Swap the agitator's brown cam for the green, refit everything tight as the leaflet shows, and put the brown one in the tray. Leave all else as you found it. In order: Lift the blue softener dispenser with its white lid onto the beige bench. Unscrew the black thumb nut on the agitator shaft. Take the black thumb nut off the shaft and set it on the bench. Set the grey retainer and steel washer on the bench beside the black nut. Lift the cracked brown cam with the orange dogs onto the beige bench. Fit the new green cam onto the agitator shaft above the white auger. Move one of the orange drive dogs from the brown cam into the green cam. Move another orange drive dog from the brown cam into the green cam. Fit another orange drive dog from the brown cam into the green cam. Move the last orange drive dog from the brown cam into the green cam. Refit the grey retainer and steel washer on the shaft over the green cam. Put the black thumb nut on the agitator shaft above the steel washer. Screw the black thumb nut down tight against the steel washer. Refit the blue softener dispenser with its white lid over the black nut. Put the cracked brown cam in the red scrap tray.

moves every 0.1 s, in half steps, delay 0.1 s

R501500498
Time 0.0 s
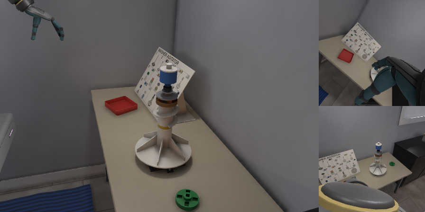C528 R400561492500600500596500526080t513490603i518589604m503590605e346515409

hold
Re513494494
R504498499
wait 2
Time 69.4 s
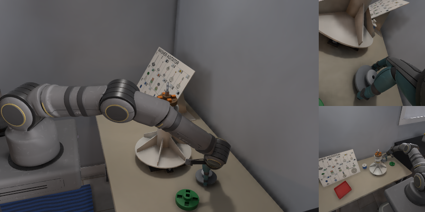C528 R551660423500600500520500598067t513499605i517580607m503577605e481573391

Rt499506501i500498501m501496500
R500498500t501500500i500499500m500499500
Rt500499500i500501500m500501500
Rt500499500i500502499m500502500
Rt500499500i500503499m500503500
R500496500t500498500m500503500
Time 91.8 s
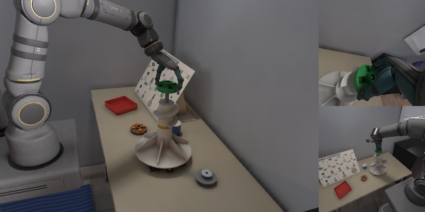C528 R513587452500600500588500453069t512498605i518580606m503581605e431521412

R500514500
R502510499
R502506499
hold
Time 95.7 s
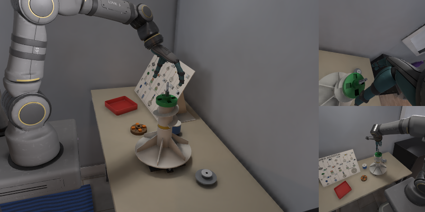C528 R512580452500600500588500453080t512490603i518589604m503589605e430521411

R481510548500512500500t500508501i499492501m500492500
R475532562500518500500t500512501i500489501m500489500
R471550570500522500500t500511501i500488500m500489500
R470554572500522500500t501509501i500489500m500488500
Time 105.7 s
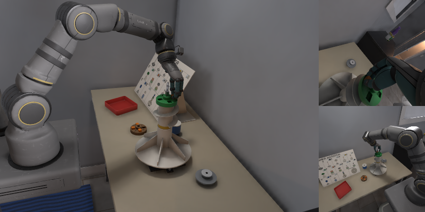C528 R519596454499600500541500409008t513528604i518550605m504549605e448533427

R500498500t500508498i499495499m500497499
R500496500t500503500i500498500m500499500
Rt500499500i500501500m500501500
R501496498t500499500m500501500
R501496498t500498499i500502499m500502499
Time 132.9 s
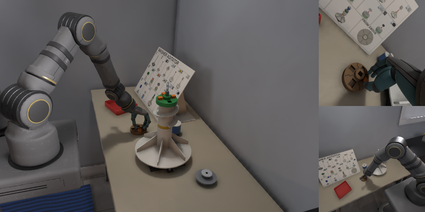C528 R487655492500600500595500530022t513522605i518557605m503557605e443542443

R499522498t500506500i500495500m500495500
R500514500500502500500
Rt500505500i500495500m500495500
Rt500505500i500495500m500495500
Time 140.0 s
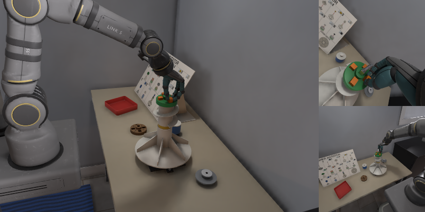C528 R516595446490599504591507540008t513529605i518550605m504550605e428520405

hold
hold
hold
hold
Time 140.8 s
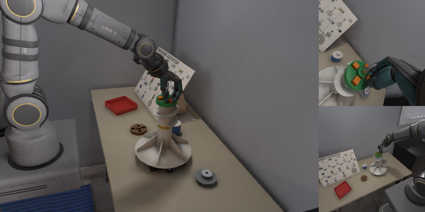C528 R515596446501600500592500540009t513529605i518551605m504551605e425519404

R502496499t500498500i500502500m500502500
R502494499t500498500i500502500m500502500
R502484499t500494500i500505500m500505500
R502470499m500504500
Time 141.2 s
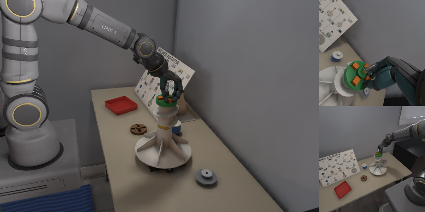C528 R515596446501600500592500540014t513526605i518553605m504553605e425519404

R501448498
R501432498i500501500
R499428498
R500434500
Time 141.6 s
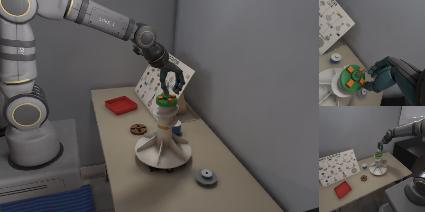C528 R515587446501600500592499540023t513522605i518557605m504557605e423519403

R500456500
R502476499
hold
hold
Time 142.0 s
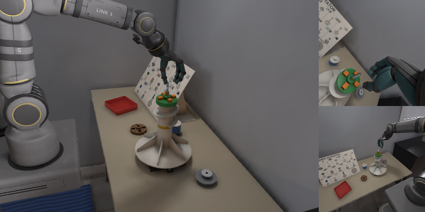C528 R515580446501600500592499540023t513522605i518557605m504557605e421519402

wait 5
R510518493500494500500t500495499i500505500m500505500
R521536485500486500500t500490499i500510500m500510500
R531554480500478500500t500485500i500515500m500515500
R535562477500474500500t500483500i500517500m500517500
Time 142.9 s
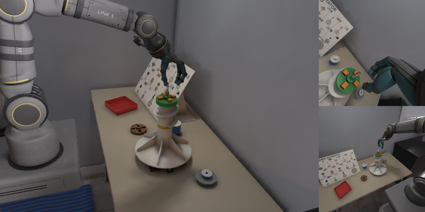C528 R516582446501600500590500543031t512518604i518562605m504561605e422519403

R537564476500472500500t500482500i500518500m500518500
R537566476500472500500t500482499i500517499m500518500
R539566476500472500500
R538566474500472500500
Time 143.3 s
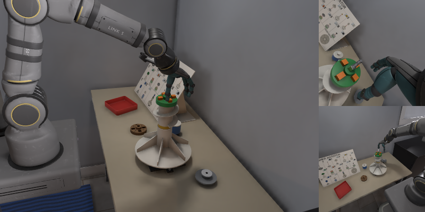C528 R522593442500600500583500557075t512496604i518584605m504583606e430520405

R536566474500470500500
R537566476501470498500
R535566477501470498500
R537566476500472500500
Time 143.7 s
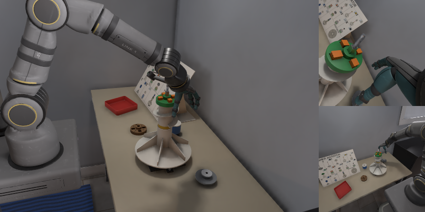C528 R528604438500600500572500570080t512490603i518589604m504590605e442524406

R536566474500472500500
R536566474500472500500
R536566474500472500500
R535566477500472500500
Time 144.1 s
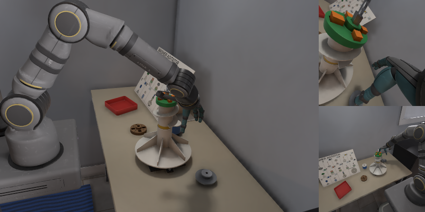C528 R534616434500600500559500581080t512490603i518589604m504590605e453530404

R535566477500472500500
R535566477500472500500
R537564476500472500500
R536566474500472500500
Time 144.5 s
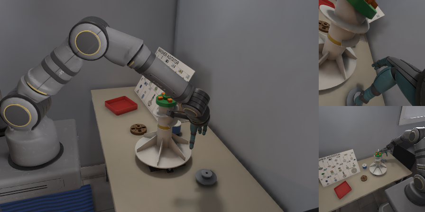C528 R540627430500600500545500590080t512490603i518589604m504590605e465539402

R536566474500472500500
R534566475499472498500
R533564477499476498500
R528562481500482500500
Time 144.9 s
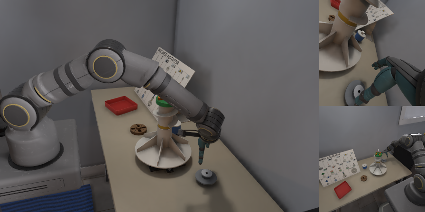C528 R546638426500600500529500596080t512490603i518589604m504590605e474552399

R521558487500488500500
R512554492
R507538496
hold
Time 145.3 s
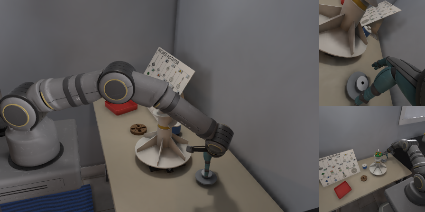C528 R550649423500600500520500598080t512490603i518589604m504590605e480564398

hold
hold
hold
hold
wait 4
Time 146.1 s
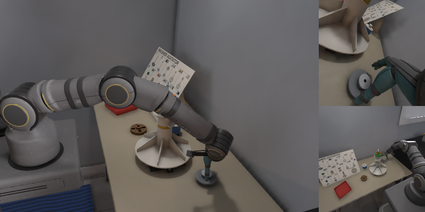C528 R551651423500600500520500598080t512490603i518589604m504590605e480566397

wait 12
R498512499
R498528499t500502501i500498501m500498500
R498542499
R499544498t500507501i500495501m500498500
R499534498t500505501i500495501m500495500
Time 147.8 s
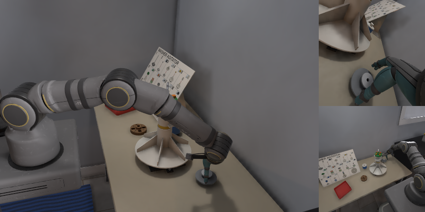C528 R550655423500600500520500598080t512491604i518588605m504588605e481568397

Ri500497500
R500506500t500503500m500495500
Rt500501500i500505498m500495500
Rt500497499i500507498m500495500
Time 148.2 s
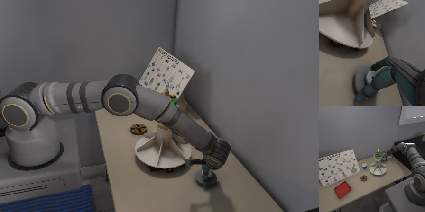C528 R550659423500600500520500598073t512496605i518580607m504583605e481571397

Rm500495500
Rm500495500
Rm500495500
Rm500495500
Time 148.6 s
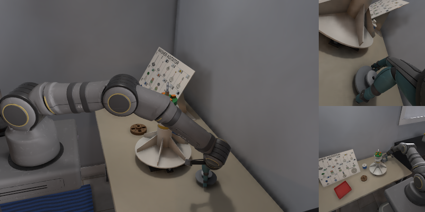C528 R550659423500600500520500598075t512494604i518585606m504578605e481571397

Rm500495500
Rm500495500
Rt500508502i500499501m500499500
Rt500514502i500495501m500499499
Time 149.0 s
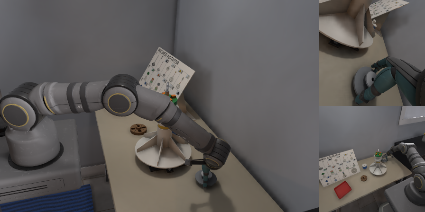C528 R550659423500600500520500598074t512492604i518585605m504572605e481571397

Rt501518503i500492502m500497500
Rt500514502m500494500
Rt500511501m500491499
R498500501t499510501i500496501m500489499
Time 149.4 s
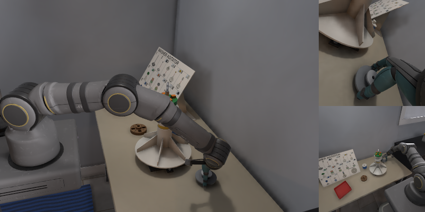C528 R550659423500600500520500598067t513499605i518580607m504577606e481571397

hold
hold
R500500500
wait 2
R500474500
R500448500
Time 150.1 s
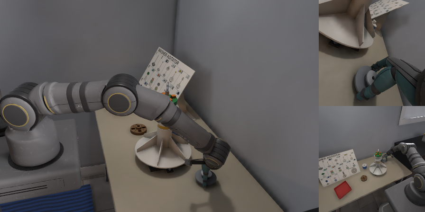C528 R550659423500600500520500598067t513498605i518579607m503575605e481571397

R497424503500502500500
R490416507
R481406514500508500500
R473398521500512500500
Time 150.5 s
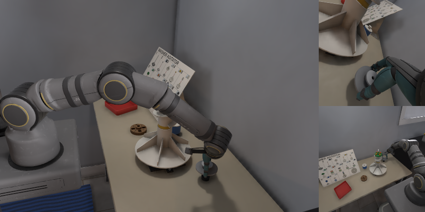C528 R549647424500600500521500598067t513498605i518579607m503575605e479563397

R468392525500518500500
R465390528501518502500t498511501i500498500
R465390528501520502500e436412524
R465390528501520502500
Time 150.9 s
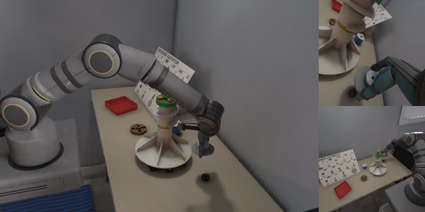C528 R544629428500600500531500595067t512497605i518578607m503575606e471547399

R465390528500520500500
R465388528500520500500
R463388528500520500500
R463388528501520502500
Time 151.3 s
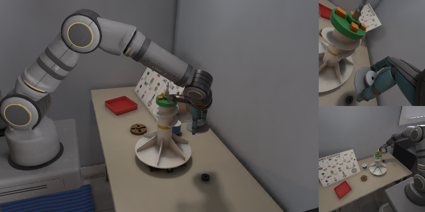C528 R538610433500600500542500591067t511497605i518577607m503574606e459534403

R465390528501518502500t501513501i500501500m501492499
R464390526501518502500
R465390528500518500500
R461394531500520500500
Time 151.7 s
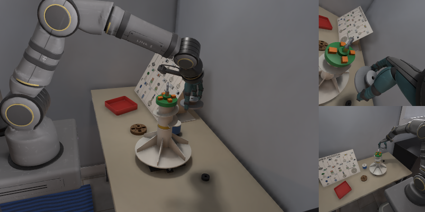C528 R531592437500600500552500585067t512498605i518579607m504575606e447526405

R450408541500520500500t499511501i499498500m500491499
R436428551500520500500
R426458558500518500500
R425484556502516499500
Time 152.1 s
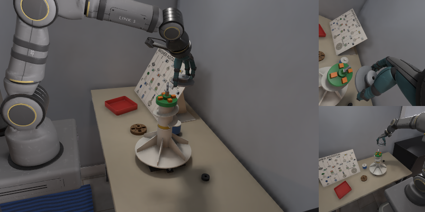C528 R522577445500600500562500579066t512498605i517579607m504575606e435521405

R442512543501512502500
R463530528
R483528514
hold
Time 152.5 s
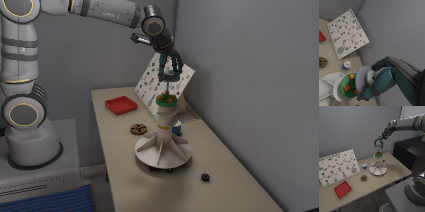C528 R513578451500600500567500574066t512498605i517579607m504575606e425519404

hold
R500502500
hold
hold
hold
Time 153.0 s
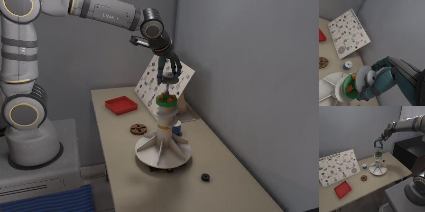C528 R512580452500600500567500574066t512498605i517579607m504575606e425519404

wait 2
R502498499
hold
R502504501
R502510501
R501518502
R501522502
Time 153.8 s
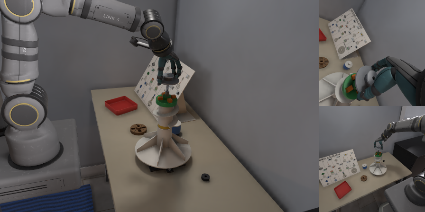C528 R512581452500600500567501574066t512498605i517579607m504575606e426519404

R502524499i501499500
R502524499
R501522498
R502518499
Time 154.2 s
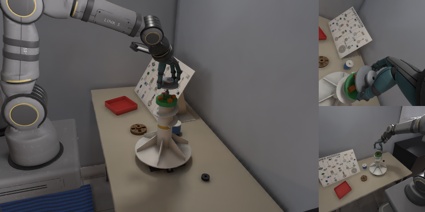C528 R513585453500600500567500574066t512498605i518579607m504575606e426519404

R502514499
R502514499
R501518498
R501524498
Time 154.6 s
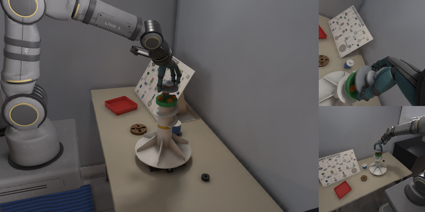C528 R513588453500600500567500574066t512498605i518579607m504575606e427519404

R503526497
R504524499
R502522499
R500520500
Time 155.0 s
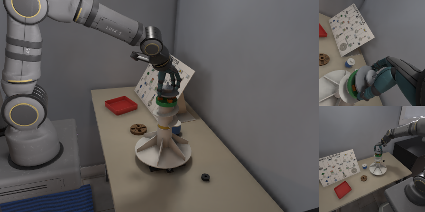C528 R513592452500600500567501574066t512498605i518579607m504575606e428520405

R500514500
R502508499
hold
hold
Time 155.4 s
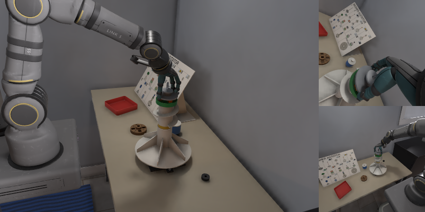C528 R513595453500600500567501575066t512498605i518579607m504575606e429520405

R499500498
hold
hold
hold
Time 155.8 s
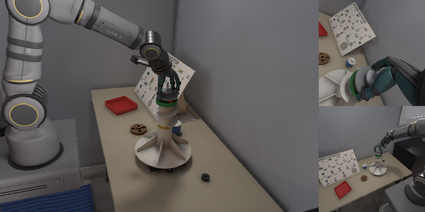C528 R513595452500600500567500574066t512498605i518579607m504576606e429520405

hold
R502498499t499505501m500495500
Rt501500500i500499500m500499500
Rt500499500i500501500m500501500
Rt500499500i500502500m500502500
Rt500499500i500503500m500503500
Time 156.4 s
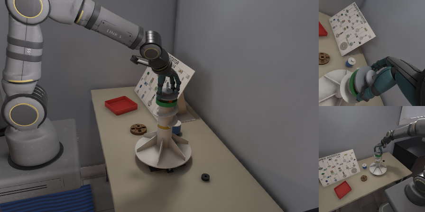C528 R513595453500600500567500574069t512496605i518579607m504576606e429520405

R502494499t500498500i500503500m500503500
R502470499t500495499i500505499m500511500
R501444498i500505499m500511500
R503430495t500497499i500506498
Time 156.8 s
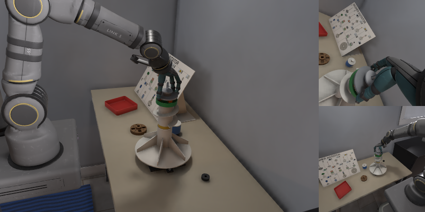C528 R513594453500600500567500574076t512493604i518582606m504582606e429520405

R508436491t500504501i500500499m500497500
R520470483502496499500t501511501i500493500m500490499
R534510475502492499500t500514500i500487500m500489499
R547552463500484500500t500511500i500487500m500489500
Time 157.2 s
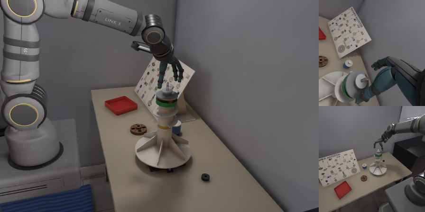C528 R514584452500600500567500575080t512493604i518585605m504586606e427519404

R559580455500480500500t500510500i500488500m500488500
R566598448500476500500t500506500i500494500m500488500
R568606448500476500500t500505500i500495500m500495500
R565612446499474498500t500504500m500496500
